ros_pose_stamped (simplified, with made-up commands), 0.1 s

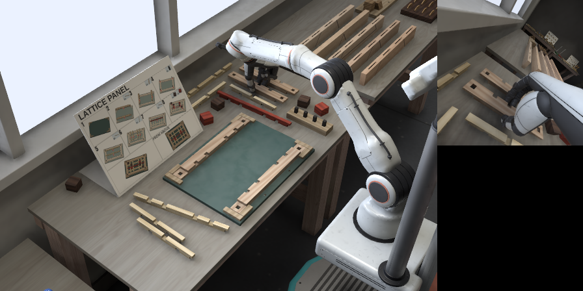R 740 -275 12, 0 -1 -100, -4 -100 1, 30, tips 21 41 176, 34 92 178, 9 92 177, -14 57 87, -30 57 78. Base. Camera -272 1230 1318, 47 -58 -67, -78 -62 0
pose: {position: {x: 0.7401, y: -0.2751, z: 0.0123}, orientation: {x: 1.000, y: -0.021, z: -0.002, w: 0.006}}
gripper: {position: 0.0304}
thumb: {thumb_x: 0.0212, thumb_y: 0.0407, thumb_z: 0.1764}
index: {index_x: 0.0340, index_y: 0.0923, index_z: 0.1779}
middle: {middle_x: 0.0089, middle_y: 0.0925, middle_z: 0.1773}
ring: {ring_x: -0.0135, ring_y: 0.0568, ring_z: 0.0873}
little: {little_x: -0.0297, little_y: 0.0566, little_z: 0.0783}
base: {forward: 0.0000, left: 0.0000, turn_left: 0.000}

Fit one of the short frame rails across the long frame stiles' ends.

pose: {position: {x: 0.7398, y: -0.2753, z: 0.0122}, orientation: {x: 1.000, y: -0.021, z: -0.002, w: 0.004}}
gripper: {position: 0.0159}
thumb: {thumb_x: 0.0233, thumb_y: 0.0626, thumb_z: 0.1703}
index: {index_x: 0.0327, index_y: 0.0815, index_z: 0.1752}
middle: {middle_x: 0.0084, middle_y: 0.0842, middle_z: 0.1745}
ring: {ring_x: -0.0145, ring_y: 0.0578, ring_z: 0.0833}
little: {little_x: -0.0297, little_y: 0.0576, little_z: 0.0753}
base: {forward: -0.0001, left: 0.0000, turn_left: 0.000}
